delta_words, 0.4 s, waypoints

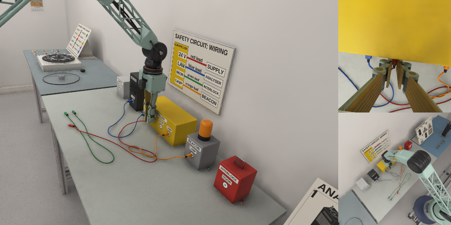R -42 557 997, 0 100 0, 56 0 -83, 12. Base. Camera 626, 5 46 89, 99 -11 0

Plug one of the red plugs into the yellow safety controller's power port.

R right 9 away 6 tipaway 0 close 11 B500500500
